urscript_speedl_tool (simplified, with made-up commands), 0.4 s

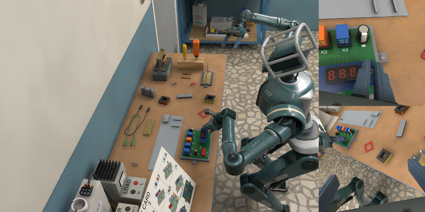R 318 1055 1663, -55 62 -57, -46 34 82, 110. L 116 1293 1213, -55 76 35, 53 0 85, 8. Base. Camera 1357, -7 67 74, 99 11 0

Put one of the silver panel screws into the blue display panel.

right: speedl(in_tool([0.000, 0.000, 0.000, 0.00, 0.00, 0.00]), a=5)
right: rq_move(0)
left: speedl(in_tool([-0.006, 0.000, 0.008, 0.00, 0.00, 0.00]), a=5)
left: rq_move(255)
set_base([0.000, 0.000, 0.000])
